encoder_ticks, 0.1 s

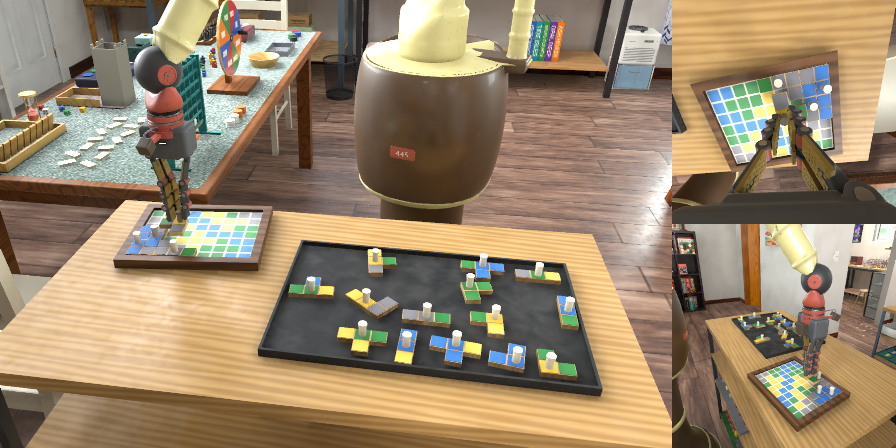R joints 28 45 24 73 1 37 138, 627 -317 88, 1 0 -100, 24 -97 0, 11. Torso joints 383. Camera 1436 409 668, -78 -37 -51, -43 90 0
2369,2564,2322,2878,2056,2470,3613,11,383

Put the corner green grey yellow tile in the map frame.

2369,2584,2327,2867,2056,2456,3615,0,383
